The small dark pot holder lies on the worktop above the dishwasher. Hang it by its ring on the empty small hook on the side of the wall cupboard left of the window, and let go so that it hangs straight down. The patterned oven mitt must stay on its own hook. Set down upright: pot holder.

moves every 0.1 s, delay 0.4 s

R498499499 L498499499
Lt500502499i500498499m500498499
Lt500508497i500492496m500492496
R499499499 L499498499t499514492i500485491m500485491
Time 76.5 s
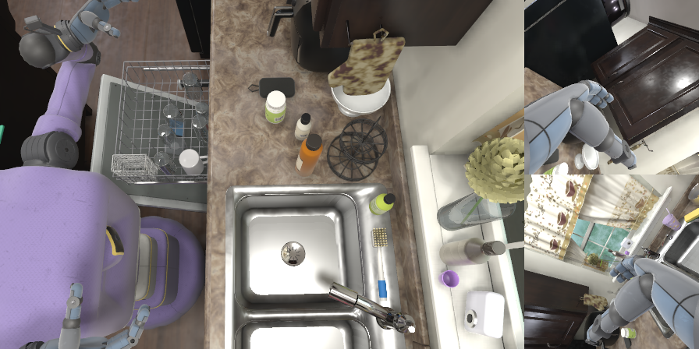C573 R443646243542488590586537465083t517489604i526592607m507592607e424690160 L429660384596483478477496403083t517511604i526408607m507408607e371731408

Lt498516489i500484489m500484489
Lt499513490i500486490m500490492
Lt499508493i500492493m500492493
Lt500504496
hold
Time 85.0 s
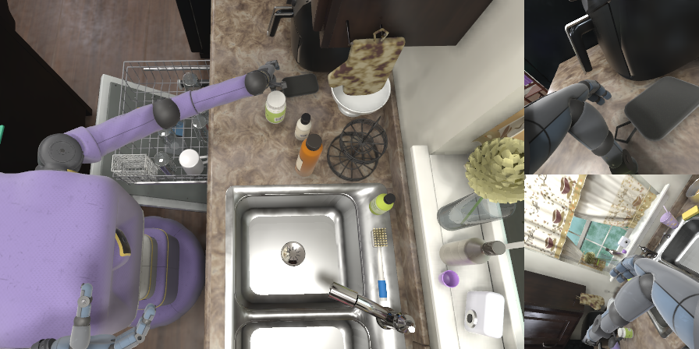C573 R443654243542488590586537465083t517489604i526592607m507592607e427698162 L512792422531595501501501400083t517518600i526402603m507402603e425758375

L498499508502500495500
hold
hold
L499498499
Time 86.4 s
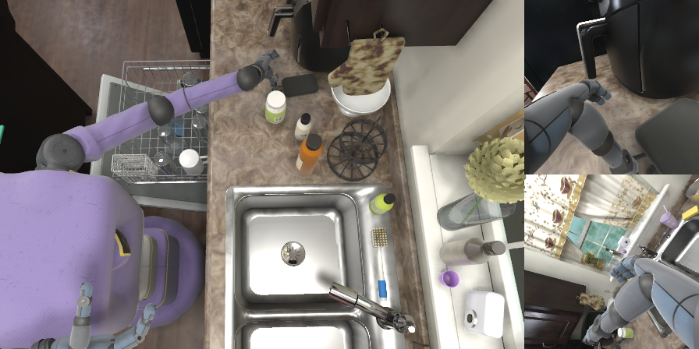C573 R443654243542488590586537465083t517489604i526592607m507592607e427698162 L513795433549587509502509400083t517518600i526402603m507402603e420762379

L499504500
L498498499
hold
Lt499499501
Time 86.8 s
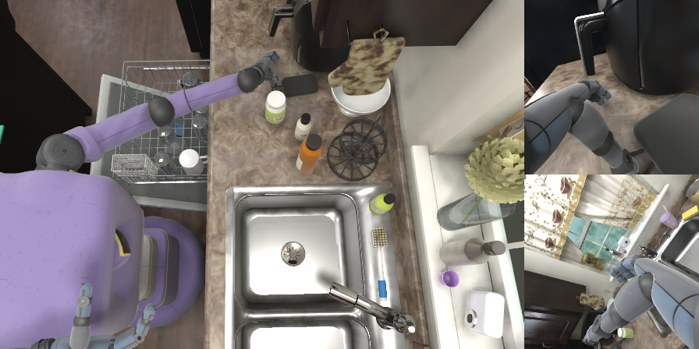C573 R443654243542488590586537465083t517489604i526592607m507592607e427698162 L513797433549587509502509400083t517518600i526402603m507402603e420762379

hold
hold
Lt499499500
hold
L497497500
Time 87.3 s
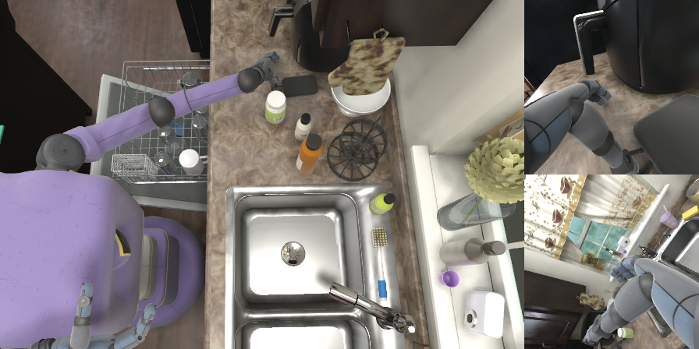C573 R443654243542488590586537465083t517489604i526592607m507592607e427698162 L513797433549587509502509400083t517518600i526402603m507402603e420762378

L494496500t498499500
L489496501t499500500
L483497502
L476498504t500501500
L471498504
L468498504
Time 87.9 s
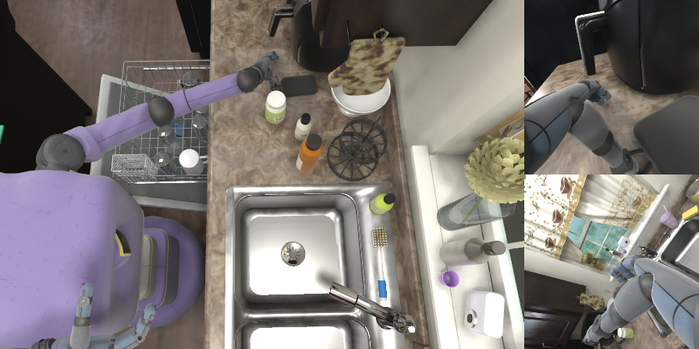C573 R443654243542488590586537465083t517489604i526592607m507592607e427698162 L512797433548587509502509400083t517517601i526402603m507402603e419763379

L468498505
L471498505
L475499503
L482499502
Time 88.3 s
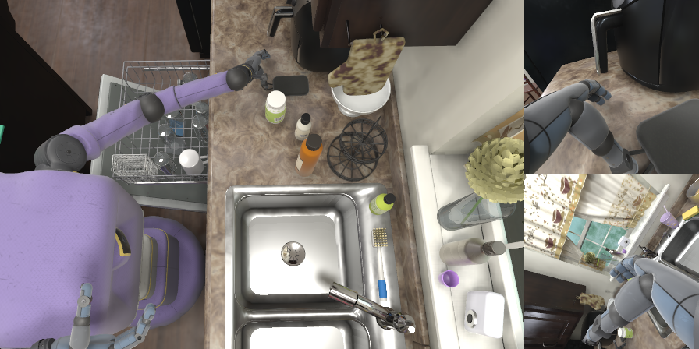C573 R443654243542488590586537465083t517489604i526592607m507592607e427698162 L503796435549587509502510400083t516518601i526402603m507402603e409768385

L488498501
L495494500e497496504
L500487499
L502482498
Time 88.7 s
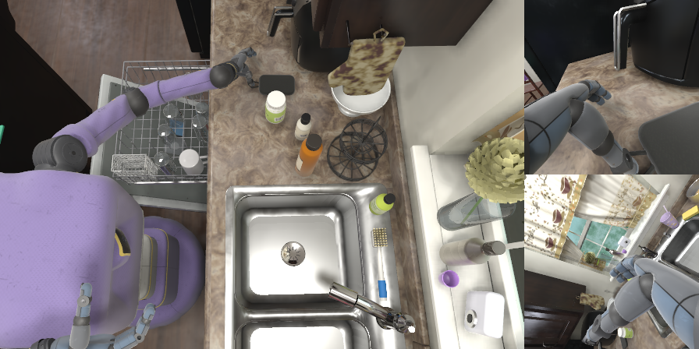C573 R443654243542488590586537465083t517489604i526592607m507592607e427698162 L491796437549587509502509400083t517518601i526402603m507402603e396771392

L503481496
L502486496
hold
L499498499
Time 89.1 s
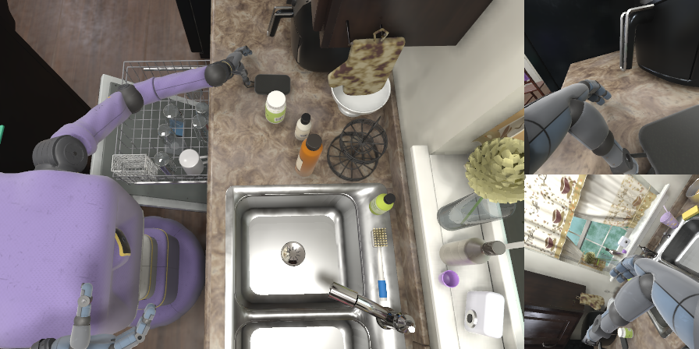C573 R443654243542488590586537465083t517489604i526592607m507592607e427698162 L488794438548587509502509400083t516518601i526402603m507402603e393769394

hold
hold
hold
L499498499
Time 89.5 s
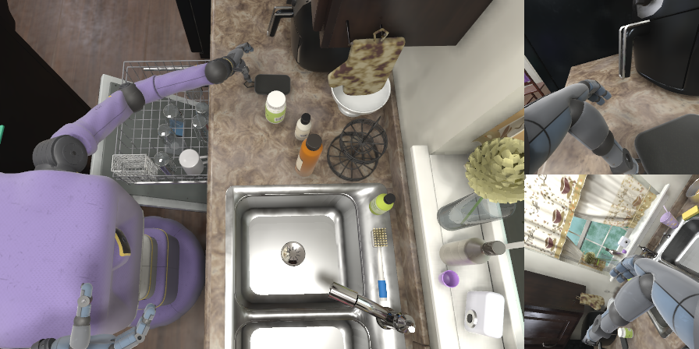C573 R443654243542488590586537465083t517489604i526592607m507592607e427698162 L489789437548587509502509400083t516518601i526402603m507402603e394768394

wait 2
L506496493499500502500
L514493487498501504500
L520490481497501506500
L523489479496501507500
L526492478496502509500
L527497479496502510500
L522505485497501509500
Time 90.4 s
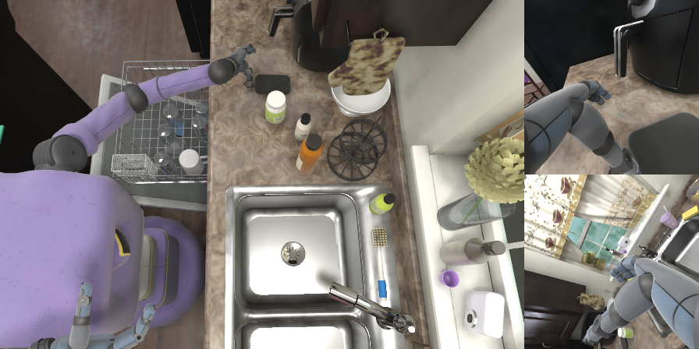C573 R443654243542488590586537465083t517489604i526592607m507592607e427698162 L492788434546589507501508400083t516518601i526402603m507402603e399767392

L515512493499500507500
L509514498500500505500
L505512499500500504500
L502506499
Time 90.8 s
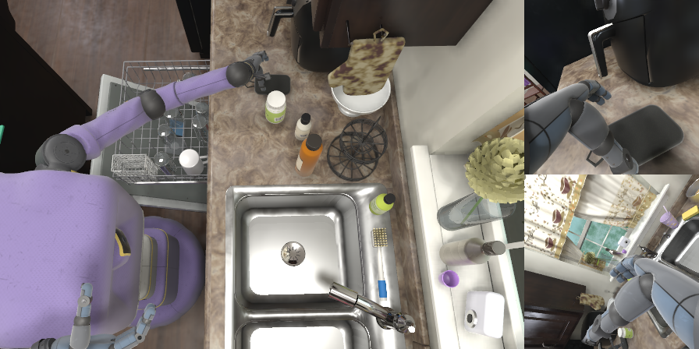C573 R443654243542488590586537465083t517489604i526592607m507592607e427698162 L504786425534594501498501400083t516518601i526402603m507402603e415762384

hold
hold
L498498499
L498499499
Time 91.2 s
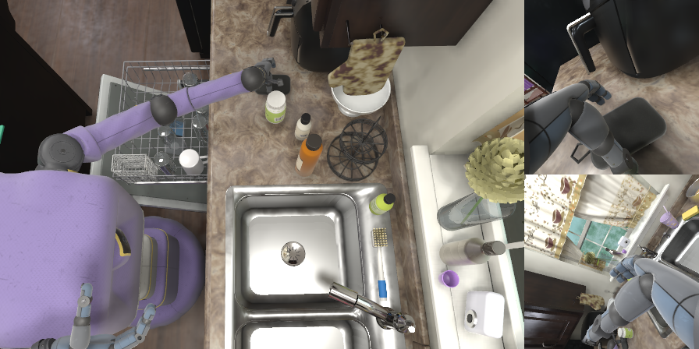C573 R443654243542488590586537465083t517489604i526592607m507592607e427698162 L509792423525597499498500400083t516518601i526402603m507402603e424757377

L498501499
L498503500
L498504500
L499504499
L499504499
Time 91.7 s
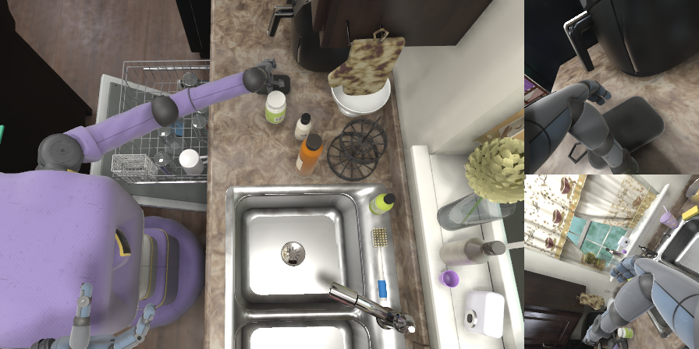C573 R443654243542488590586537465083t517489604i526592607m507592607e427698162 L509793423524597500498500400083t516518601i526402603m507402603e424757377

L498504499
L498504499
L499504499
L499503499
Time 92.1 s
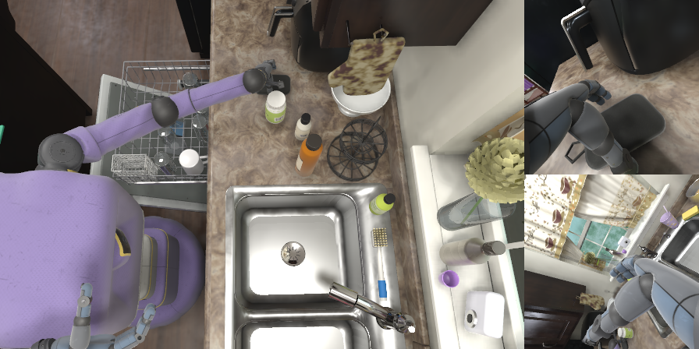C573 R443654243542488590586537465083t517489604i526592607m507592607e427698162 L509795423525597500498500400083t516518601i526402603m507402603e424758376

L498498499
hold
hold
hold
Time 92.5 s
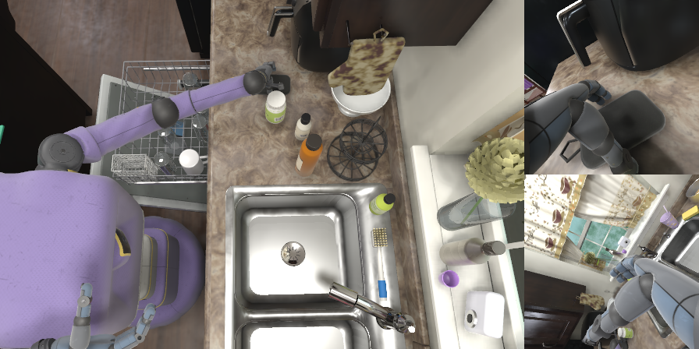C573 R443654243542488590586537465083t517489604i526592607m507592607e427698162 L509798423524597500498500400083t516518601i526402603m507402603e425759376

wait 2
L499497499t500498501i500502501m500502501
L499496499t500486505i500511504m500511504
Li500511504m500511504
L498497499i500510503m500510503
Lt500506498i500512501m500512501
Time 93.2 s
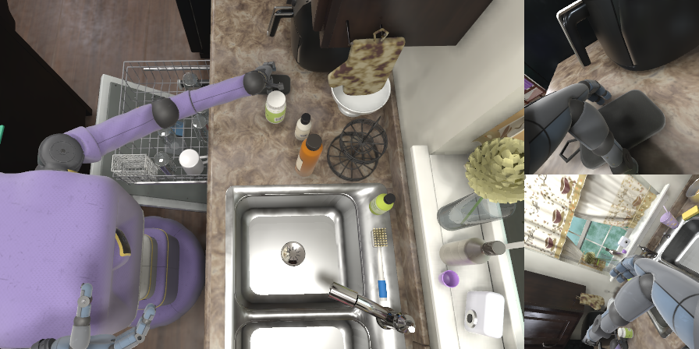C573 R443654243542488590586537465083t517489604i526592607m507592607e427698162 L509798423524597500498500400083t516518601i526402603m507402603e424759376

Lt500506498i500502500m500501500
Lt500497500i500505501m500502500
Lt501485504i500511501m500506501
Lt501481504i500514500m500507500
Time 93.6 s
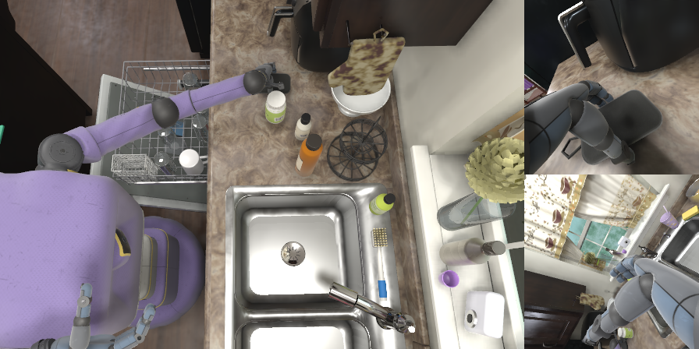C573 R443654243542488590586537465083t517489604i526592607m507592607e427698162 L509797423525597500498500400080t516506605i526411606m507411606e425758376

Lt500482503i500519499m500512500
L498498499500501500500t500480503
L495488499501501501500
L492475500502502501500i500517499
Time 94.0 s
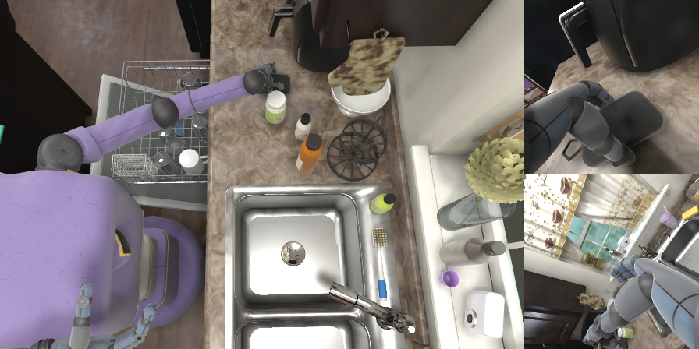C573 R443654243542488590586537465083t517489604i526592607m507592607e427698162 L509797423524597500498501400077t517508605i526415607m507415607e424758376

L489462500503502501500
L487455500503503502500
L487450498504505503500
L487448495506506503500
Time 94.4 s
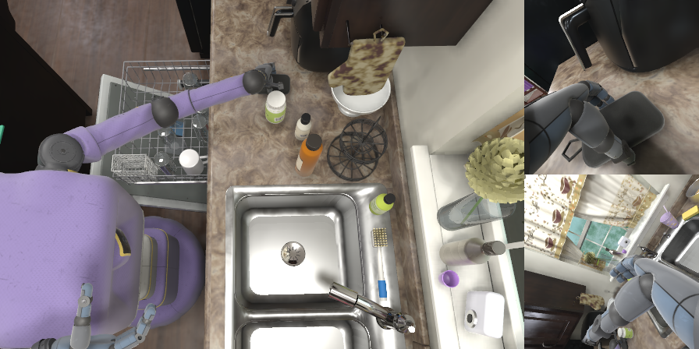C573 R443654243542488590586537465083t517489604i526592607m507592607e427698162 L508795423524597500497501400076t517508605i526417607m507417607e424759377

L489449489508508504500
L492453483510511506500
L495460480511513506500
L497466478511513506500e500490504
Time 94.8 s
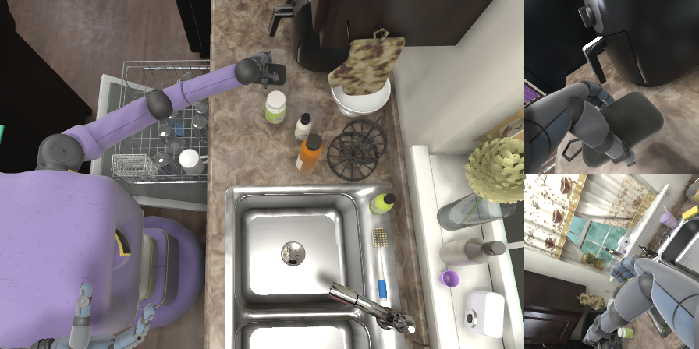C573 R443654243542488590586537465083t517489604i526592607m507592607e427698162 L504777424521598504492506401076t517508605i526417607m507417607e420756382

L498471478512513506500
L499473478512513506500
L499474477511513506500
L499474477511512506500
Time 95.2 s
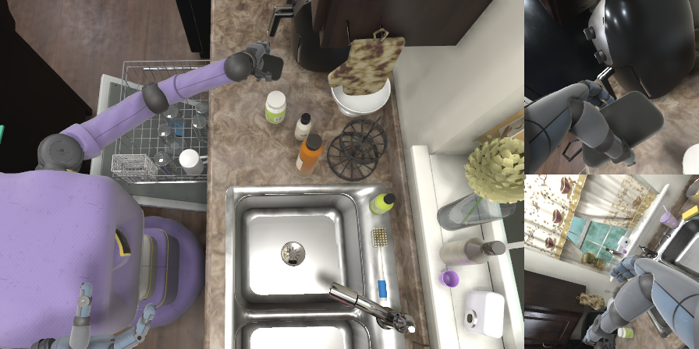C573 R443654243542488590586537465083t517489604i526592607m507592607e427698162 L501759419516598514478517404076t517508605i526417607m507417607e419752385

L499474477512512506500
L498474477512513506500
L498477479510512506500
L498479482509510505500
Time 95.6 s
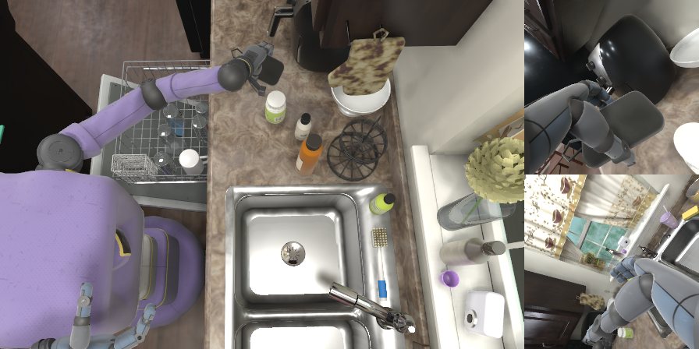C573 R443654243542488590586537465083t517489604i526592607m507592607e427698162 L500746408511595530455532417076t517508605i526417607m507417607e419749386

L499482485508509504500
L499486488506507503500
L499491493
hold
